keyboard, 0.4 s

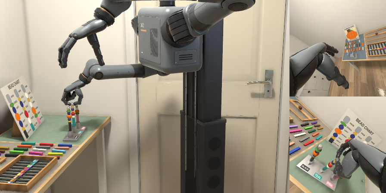R -373 487 1866, -6 100 -3, -100 -6 2, 3, tips 17 32 107, 25 58 109, 6 45 63, -14 43 56. L -191 168 1156, -6 100 -1, 92 6 38, 96, tips 17 13 122, 29 -106 123, 6 -107 125, -18 -107 121. Base. Camera 639, -1 23 97, 100 2 0

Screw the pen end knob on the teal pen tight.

R> d5 f1 w1 e48 x3
